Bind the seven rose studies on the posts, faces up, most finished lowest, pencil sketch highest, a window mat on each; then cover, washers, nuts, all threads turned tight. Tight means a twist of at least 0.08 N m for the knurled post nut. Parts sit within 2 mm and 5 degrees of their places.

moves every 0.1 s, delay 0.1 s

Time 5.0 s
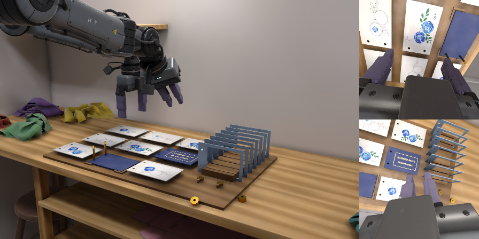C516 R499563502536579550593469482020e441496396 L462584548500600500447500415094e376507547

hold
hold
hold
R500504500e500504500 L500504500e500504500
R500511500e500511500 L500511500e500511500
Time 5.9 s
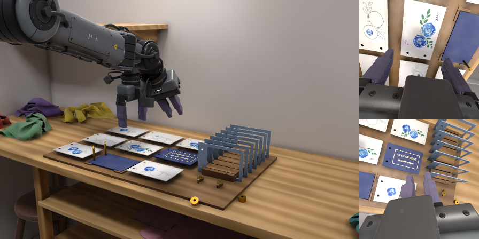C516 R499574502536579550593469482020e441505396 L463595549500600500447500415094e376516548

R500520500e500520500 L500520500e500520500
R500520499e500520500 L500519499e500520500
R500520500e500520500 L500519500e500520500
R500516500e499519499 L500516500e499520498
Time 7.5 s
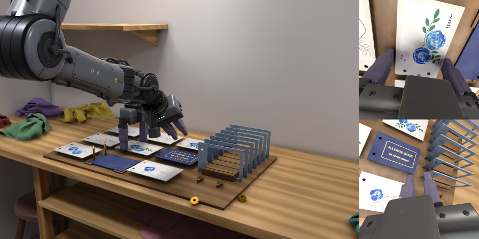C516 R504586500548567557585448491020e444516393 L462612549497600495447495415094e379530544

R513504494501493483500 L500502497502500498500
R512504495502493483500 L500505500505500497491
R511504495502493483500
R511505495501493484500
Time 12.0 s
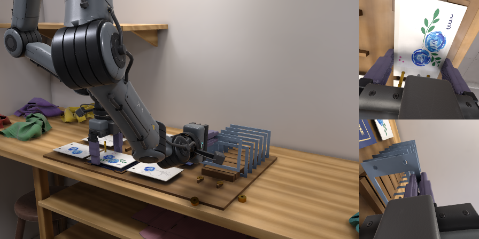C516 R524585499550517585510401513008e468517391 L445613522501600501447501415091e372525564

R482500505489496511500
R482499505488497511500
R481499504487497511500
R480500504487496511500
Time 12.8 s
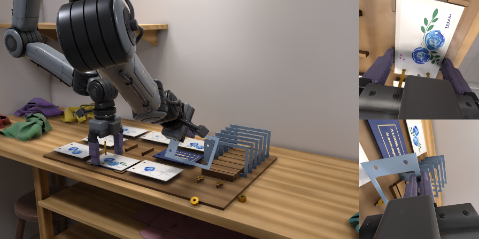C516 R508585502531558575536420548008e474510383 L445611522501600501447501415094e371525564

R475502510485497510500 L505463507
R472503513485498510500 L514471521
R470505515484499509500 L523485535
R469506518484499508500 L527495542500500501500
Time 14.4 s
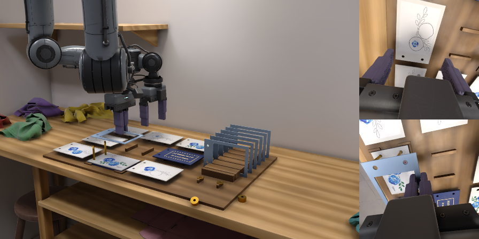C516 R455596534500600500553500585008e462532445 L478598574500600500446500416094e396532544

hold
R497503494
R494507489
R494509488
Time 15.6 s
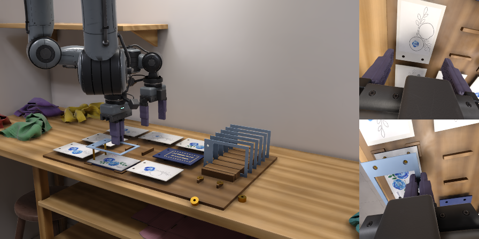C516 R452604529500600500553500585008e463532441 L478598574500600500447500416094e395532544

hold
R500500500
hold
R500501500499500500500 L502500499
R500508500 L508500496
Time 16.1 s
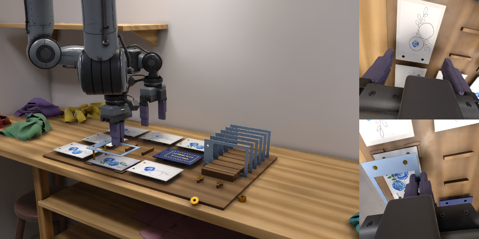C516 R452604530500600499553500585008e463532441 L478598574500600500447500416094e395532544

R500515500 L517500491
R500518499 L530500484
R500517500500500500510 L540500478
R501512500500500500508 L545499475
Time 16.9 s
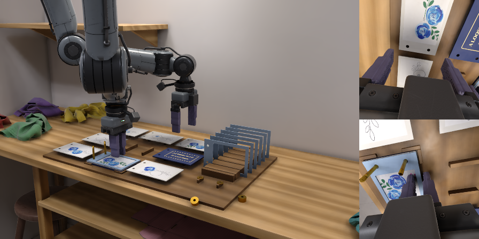C516 R452613530500600499553501585016e463532444 L510601557499600500447500415094e422529551

L511517494
L502512498
R499498500
R500491500 L500499500500500499500
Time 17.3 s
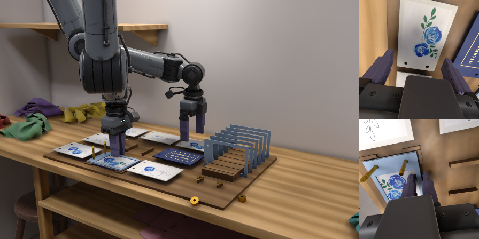C516 R452612529500600499553501585016e463532444 L513605555500600500447500415094e426528551

R501482500
R503470498501500500500
R509462495503500499505
R522467487509500498500
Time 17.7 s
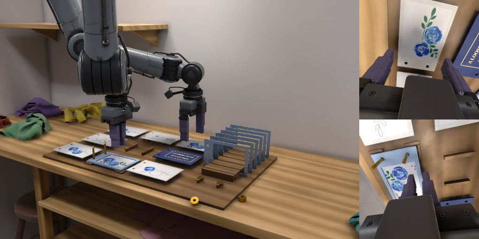C516 R455598528501600504553496585016e464532439 L513605556500600500447500415094e426528551

R534478479514500497500
R541485474516499496500
R542488475518499496500e508487442
R541489476518499496500
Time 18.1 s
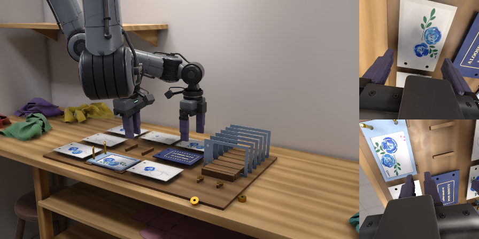C516 R473592518506596528552473581021e469529415 L513605555500600500447500415094e426528551

R540490476518499495500
R540492479518500494500
R539493481517500494500 L501500500
R536494483517500493500
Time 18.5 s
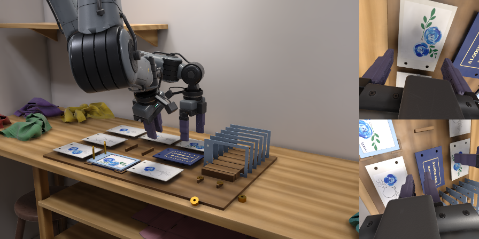C516 R488588510512586550548451573021e474519395 L513605555500600500447500415094e426528551

R534496485517501492500
R531499486516502491500
R529500488515502490500
R526501492515502489500
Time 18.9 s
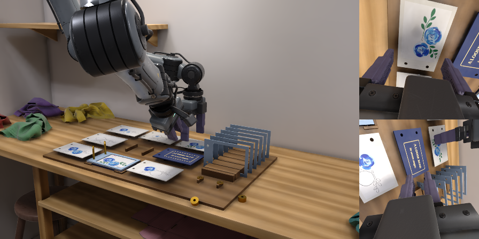C516 R503587503525567570540427555021e477511385 L513605555500600500447500415094e426528551

R525503493514503489500
R523504495514503488500
R521505496514504488500
R520506497513504488500
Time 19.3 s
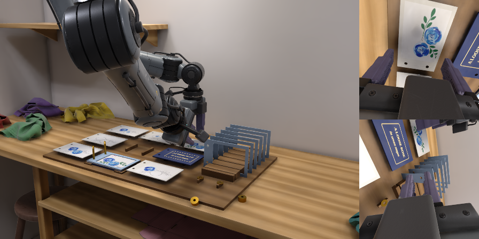C516 R513589501539545581528411536021e474512385 L513605555500600500447500415094e426528551

R520506497513504488500
R521505496513504488500
R519505495513504488500
R518505496513504488500
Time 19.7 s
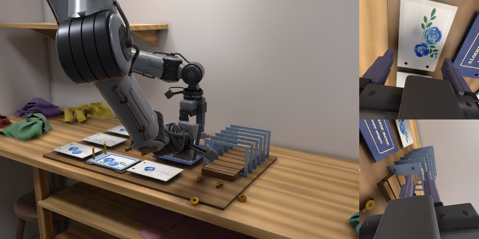C516 R521591500548523584515403519021e470518392 L513605555500600500447500415094e426528551

R517504497512503489500
R514503497509502492500
R509502497506502495500
R504502499
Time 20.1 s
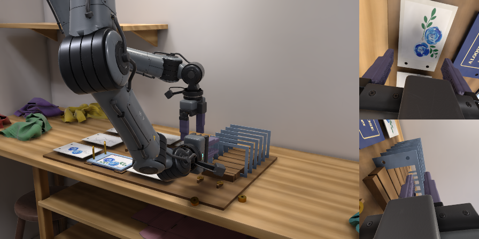C516 R527593498553505585503400504021e468523401 L513605555500600500447500415094e426528551

R501501500501501499500
hold
hold
L501509500497500502500
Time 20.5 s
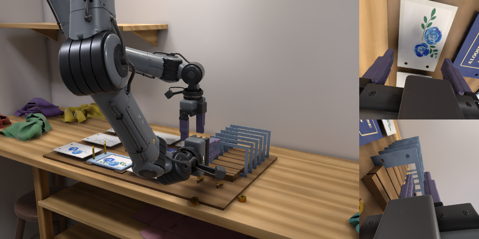C516 R527593498554503584502400503021e467524402 L513605555500600500447500415094e426528551

R501500501 L501516501495500503500
R504500506499499500500 L502514501496500502500
R507500511499499501500 L500510500
R508500512 L499505499
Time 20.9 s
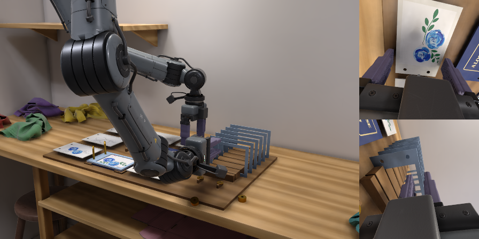C516 R530593501553505585502400504021e469524403 L513612555497600495447494416094e431526551

R506501511 L499502498501500500500
R505501509 L499503498503500498500
R505500506 L500505499505500497500
R502500503 L499504500
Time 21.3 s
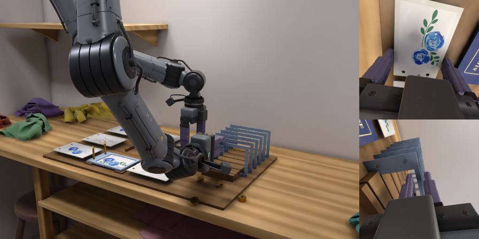C516 R532593505553505585502400504021e470525406 L513613555499600499446499416094e429527552

hold
R500500501
R500500500500500500479 L500500500500500499491
R500500500
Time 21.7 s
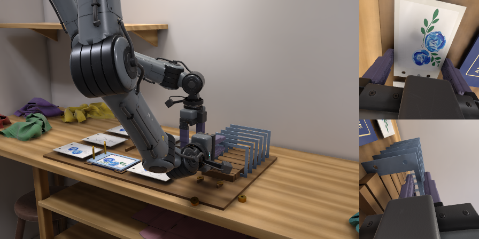C516 R532593505553505585502400504021e471526407 L513613555500600500447500415094e428527552

hold
hold
hold
hold
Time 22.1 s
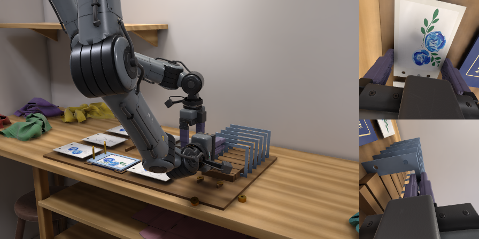C516 R532593505553505585502400504008e471525407 L513613555500600500447500415091e428527552

hold
L500500499500500500492
R500495500 L500496500
R500487500 L500488500
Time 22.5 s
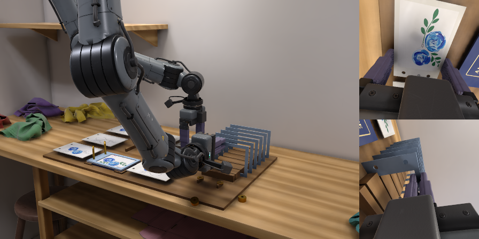C516 R532592505553505585503400504008e471525406 L513612555501600500447500415091e428527552

R499483500499500501500 L496477498
R495483501497499503500 L491467495
R489487501494498505500 L480470490
R484493500490497508500 L467482483
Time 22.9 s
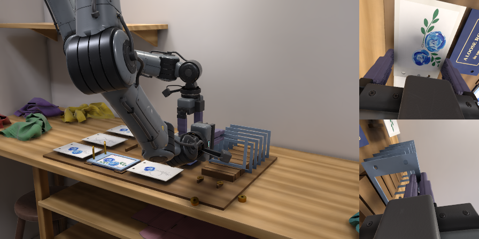C516 R529585506551514585508401511008e471521398 L507599552501600500447500415091e420530549

R479498500488497511500 L457493478
R477500500487496512500 L455499476500500501500
R476500500487496512500 L455501477
R477499499487496511500 L455501476
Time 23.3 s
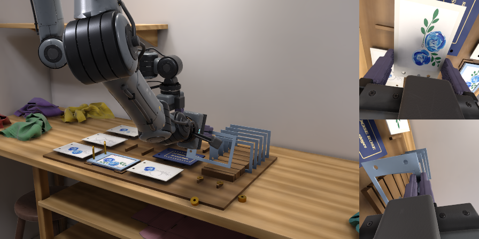C516 R519585505542539582524408531008e474515389 L487598541500600500447500415091e400532546

R476500499487496512500 L455501476
R476500499487496512500 L455501477
R476499499487496512500 L456501477
R476499498486497512500 L456501476
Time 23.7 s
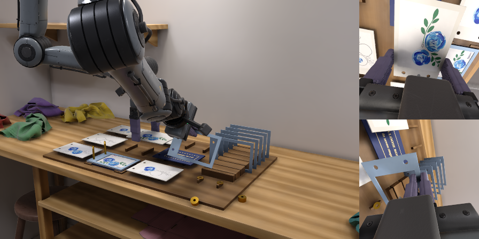C516 R509585504530559575536420548008e477511384 L470599532500600500447500415091e382530549

R477499499487497512500 L457501477
R477499499487496511500 L458501479
R481499499489496510500 L465501482
R487499499492498507500 L475501486
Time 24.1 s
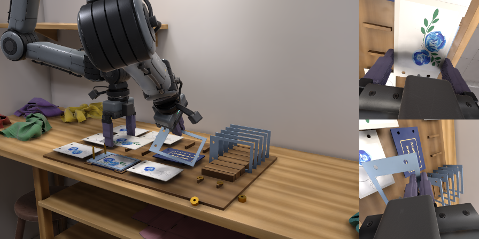C516 R499584504514577562545439565008e481510385 L451599522500600500447500415091e371526558

R493499499495499504500 L486500492
R496500500 L494500497
hold
hold
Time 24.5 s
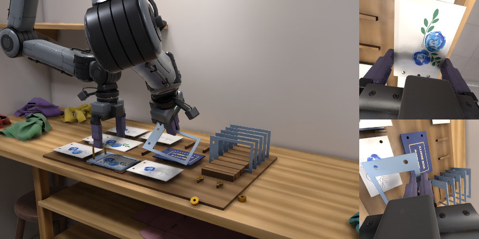C516 R497584503512579560546442567008e482511386 L448599520500600500447500415091e369525561

hold
L497501502
L494503504
R500500500 L493504504500500499500
L495504503
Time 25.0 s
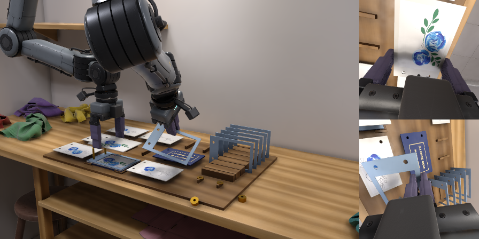C516 R497584503512579560546442567008e482511386 L446600521500600500447500415091e368524562

L498503502
L499504501
L499504500
L500505501
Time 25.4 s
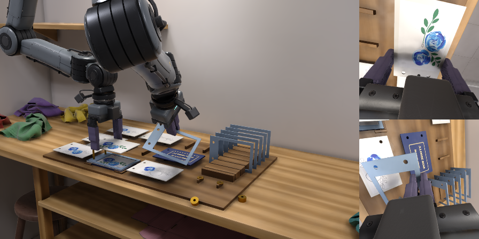C516 R497584503512579560546442567008e482511386 L445602522501600500447500415091e368524563

L500505501
L500504500
L500502499
L500501500
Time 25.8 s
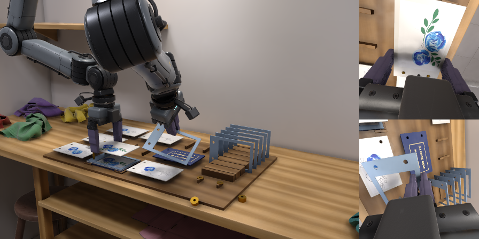C516 R497584503512579560546442567008e482511386 L445604522501600500447500415091e368524563

hold
L500500500
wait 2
R499500501 L500507500
R498501501499500501500 L500515500
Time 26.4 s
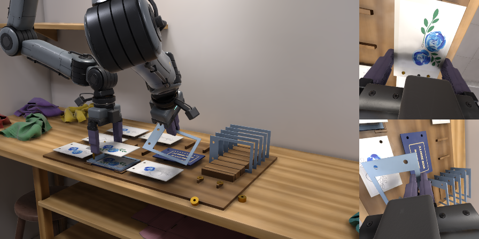C516 R497584503512579560546442567008e482511386 L446604522501600500447500415091e369524563

R497501502 L500517500
R497501503498500500500 L500516500500500500510
R495501503498500500500 L500511501
R495501504498500501500 L500506501
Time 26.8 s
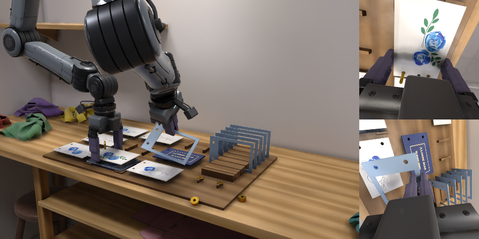C516 R496585504512581558547444568008e482512387 L445611522501600500447500415091e371525563

R494502505497500501500
R493502506497500501500
R491502506496500501500
R491503506496500501500
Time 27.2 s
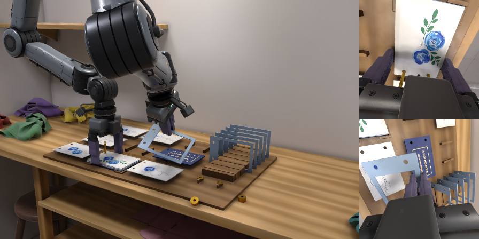C516 R492586507510584554548448571008e481515391 L445612522501600500447500415094e371525563

R490503508495500501500e491510512
R489503509495501501500e490511514 L500499499
R487504509495501501500 L500491500
R487504509494500501500 L499481501
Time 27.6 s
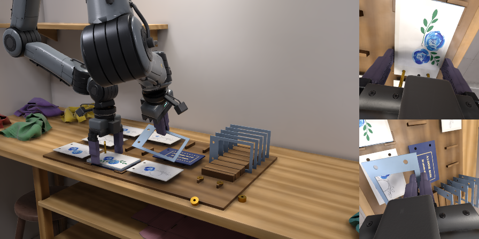C516 R488587510510587549549453574008e477519396 L445612522501600500447500415094e371525563

R487503510494500501500 L494469504
R486503511494500501500 L487464509
R486504510493500501500 L472476517
R485504511493501502500 L460490526
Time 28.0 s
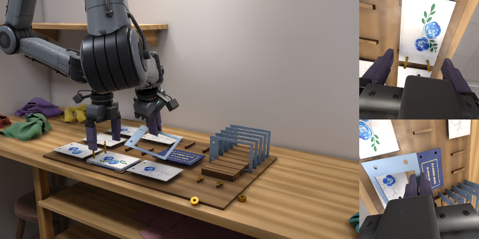C516 R482589515508592539549462578008e475524405 L439598526501600500447500415094e361520566

R483504512493501502500 L454498530501500501500
R482504512493500502500 L454502529
R483505513492500502500 L457508528e469468515
R481506514491501502500 L462513526e477473512
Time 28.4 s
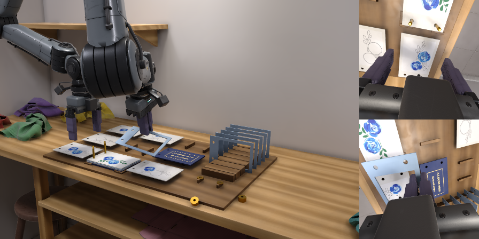C516 R474591520505596528551473582008e471528415 L419599539500600501447501415094e345506574

R478505516490501502500 L474517517e490485510
R477505518489500502500 L489517508500500500500e500497505
R474506519488500502500 L497511502e502502501
R471507520487501503500 Le501501500
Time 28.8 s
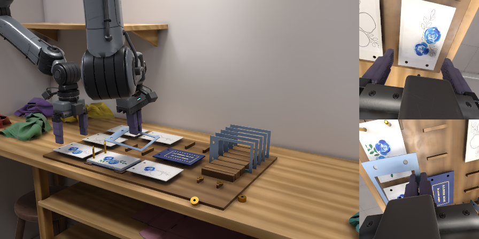C516 R465593527503599514552486584008e467532431 L412605543500600500447500415094e343502576

R474505518489501503500
R481503514492500502500
R491502506496500501500
hold
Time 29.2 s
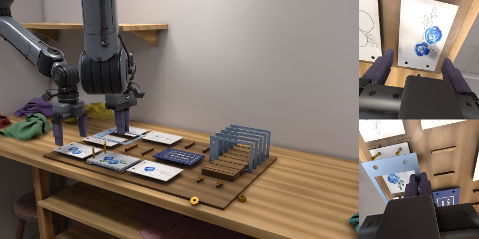C516 R455595534500600499553501585008e462532444 L412605543500600501447500415094e343502576

R500500500
hold
R499501500 L500502500
R497504495 L501509500497500502500
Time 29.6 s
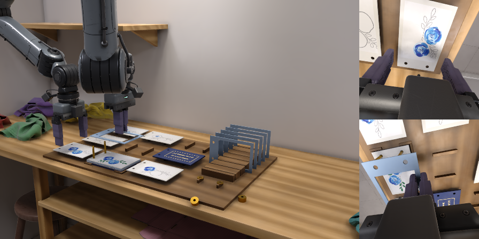C516 R455595534500600499553500585008e462532444 L412605543500600500447500415094e343502576

R495507490 L502515501495500503500
R494509490 L501515500496500502500
R495510493 L500510500
R497509496 L499505500
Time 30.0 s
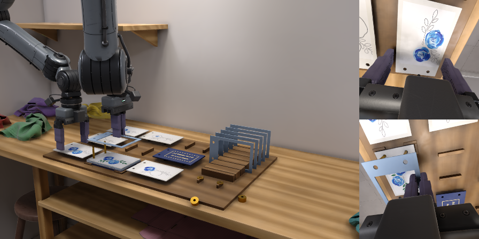C516 R452599530500600500553500585008e463532441 L413611543497600495447494416094e344506571

R499508498 L498502498
R500507500 L500503498502500498500
R500506501 L500505499505500497491
R500505500
